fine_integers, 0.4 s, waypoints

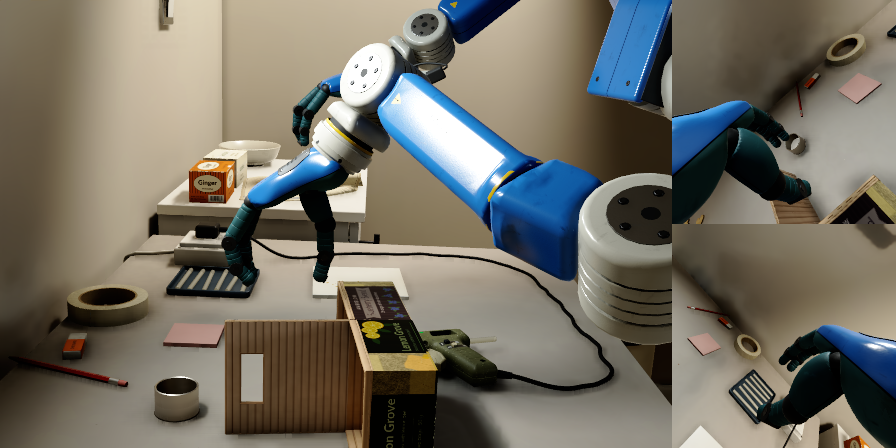R 479 -469 988, 28 1 -96, 96 -3 28, 61, tips 15 9 124, 21 84 126, 4 85 125. L 604 -101 907, -3 -2 -100, -97 22 3, 60, tips 15 -9 124, 21 -84 126, 4 -85 125. Base. Camera 742 730 1167, -22 -95 -24, -98 22 3
47936,-46948,98764,21049,20402,3121,6077,1520,885,12441,2107,8408,12558,413,8514,12539,60413,-10139,90685,19380,-24303,-93,6046,1534,-909,12438,2107,-8410,12558,420,-8501,12536,0,0,0

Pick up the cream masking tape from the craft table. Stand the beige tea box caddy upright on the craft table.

56524,-50334,104043,20290,16955,5826,3663,1570,2170,12388,2106,7211,12505,415,7422,12494,60696,-9098,91007,15431,-26492,-136,2867,1530,-2533,12439,2106,-6864,12552,421,-6970,12540,-1,-13,0
